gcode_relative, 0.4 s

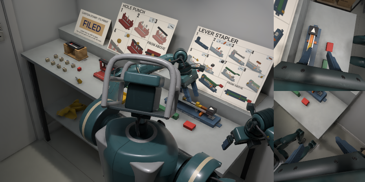R 318 -221 186, 26 33 -91, 80 -59 1, 105. L 524 104 126, 0 -43 -90, -100 0 0, 50. Base. Camera -511 -455 966, 61 54 -58, 66 -75 1

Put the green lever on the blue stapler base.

T2 G91 G1 X-34.0 Y74.9 Z3.2 A0.7 B-0.4 C0.1 S50.2
